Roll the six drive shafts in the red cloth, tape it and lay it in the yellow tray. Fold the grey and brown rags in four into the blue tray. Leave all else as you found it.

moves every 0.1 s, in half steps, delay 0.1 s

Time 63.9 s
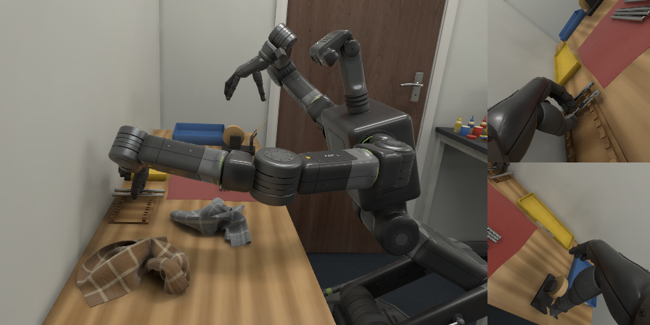C518 R505554577498598517400500491096t515488623i521606624m504606625r487607622l472604602e540536643 L438602480478595524503525403014t515468625i524438626m506439625r490460566l478461560e521569432

L502506500
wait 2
Lt500501500
hold
Lt500498500i500503500m500503500
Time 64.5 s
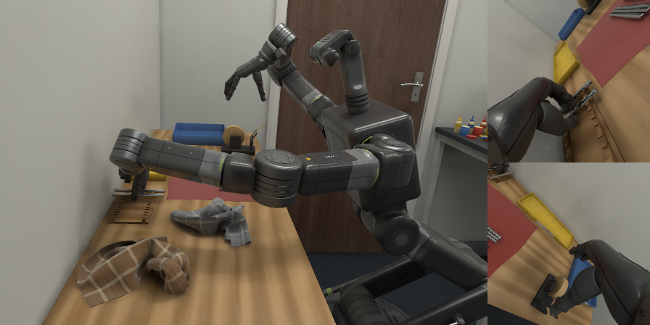C518 R505554577498598517400500491096t515488623i521606624m504606625r487607622l472604602e540536643 L438603480478595524503525403014t515467624i524438626m506439625r490460566l478461560e521570432

Lt500496500i500506500m500505500
Lt500496500m500505500
Lt500496500i500500499m500500499
Lt500499500i499501499m500501499
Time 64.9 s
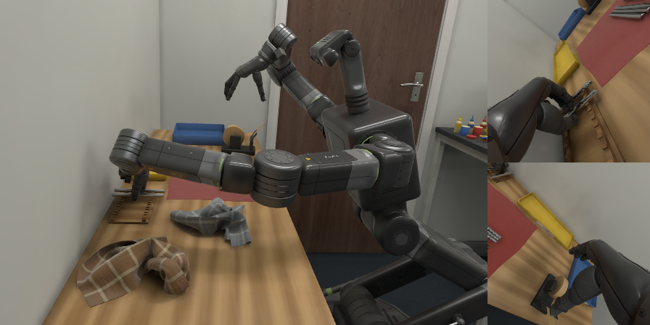C518 R505554577498598517400500491096t515488623i521606624m504606625r487607622l472604602e540536643 L438604480478595524503525403008t515464624i524441626m506442626r490460566l478461560e521570432

L503500496t501494498i499506498m500504498r500500499l500500499
Lt502489496i498510497m499508497r500500497l501500497
Lt502485494i498512496m499510496
Lr500500497
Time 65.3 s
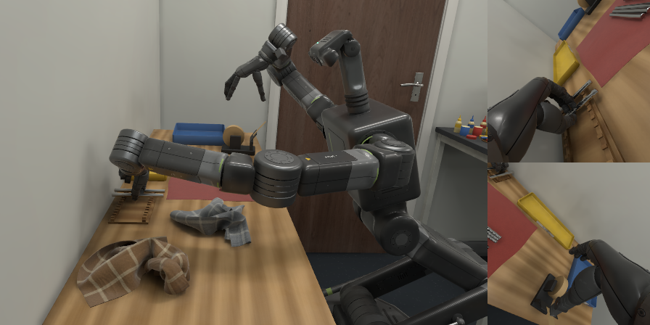C518 R505554577498598517400500491096t515488623i521606624m504606625r487607622l472604602e540536643 L438604480478595524503525403006t515463624i524442626m506442625r490460565l478461559e521570432

Li498510497m500508497r500500497l501500497
hold
Lr500500497
Lr500499497l500500498
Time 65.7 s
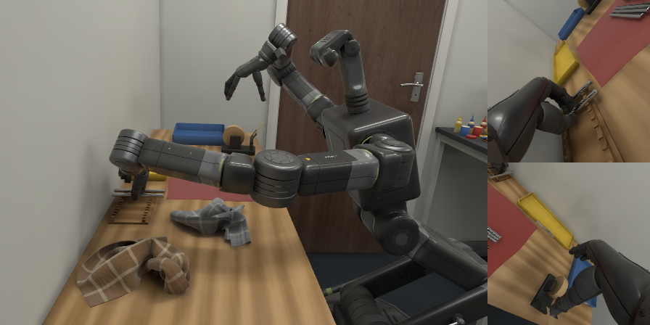C518 R505554577498598517400500491096t515488623i521606624m504606625r487607622l472604602e540536643 L438604480478595524503525403005t515463624i524443626m506443625r490460561l479461555e521570432

hold
L502496498r500499498l500499498
L502490498
L504480501
L506470503r500499499l500499499
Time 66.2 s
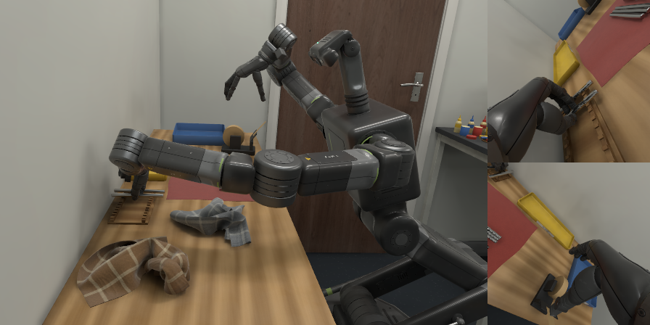C518 R505554577498598517400500491096t515488623i521606624m504606625r487607622l472604602e540536643 L438603479478595524503525403005t515463624i524443626m506444625r490459558l479460552e521570432

L509460508e502476502
L514456513500498500500
L520458522500492500500t502484494i498508497r499499499l500499499
L525468529498484500500
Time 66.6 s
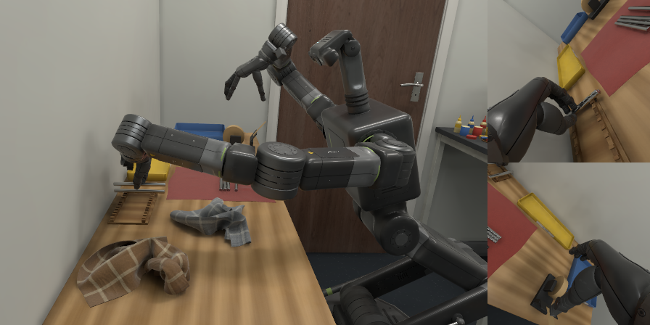C518 R505554577498598517400500491096t515488623i521606624m504606625r487607622l472604602e540536643 L439595481477595523504525403005t515463624i524444626m506444625r490458557l478459552e522565431

L530476536498476500500
L533486541498470500500
L534492545498468500500
L534492545498468500500e522460482
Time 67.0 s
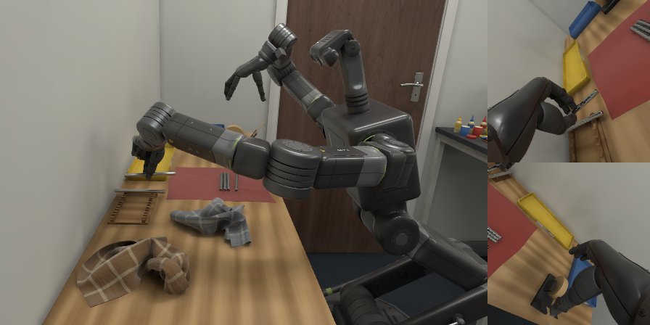C518 R505554577498598517400500491096t515488623i521606624m504606625r487607622l472604602e540536643 L445592489474595517522523405005t515463624i523443626m506444625r490458556l478458551e527562423

L534492545498468500500
L534492545498468500500
L537494543498468498500
L539494540498468498500
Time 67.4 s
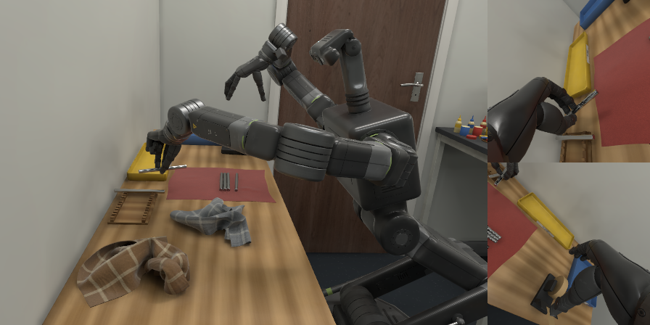C518 R505554577498598517400500491096t515488623i521606624m504606625r487607622l472604602e540536643 L452591498471595509543521412005t515463624i523443626m506444625r490458556l478458551e532552420

L547498533498466498500e519426518
L556502529498466498500e522422522
L559504523500468498500
L561504521500468498500
